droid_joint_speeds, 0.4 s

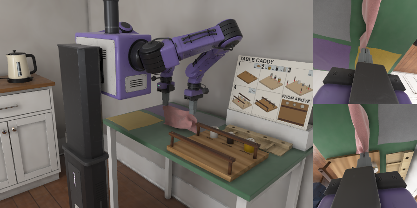R joints 115 35 44 115 -66 -64 -2, 428 -150 127, 0 0 -100, 100 -2 0, 2. L joints 108 20 53 107 -62 -66 5, 429 53 127, 0 0 -100, -100 2 0, 2. Torso joints 828. Base. Camera -597 -981 567, 65 70 -29, 74 -68 1

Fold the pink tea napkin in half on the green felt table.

[-0.06, 0.01, -0.06, 0.17, -0.27, 0.10, 0.22, 0.97, -0.04, -0.03, -0.07, 0.16, -0.21, 0.11, 0.21, 0.97, -0.001, 0.000, 0.000, 0.000]
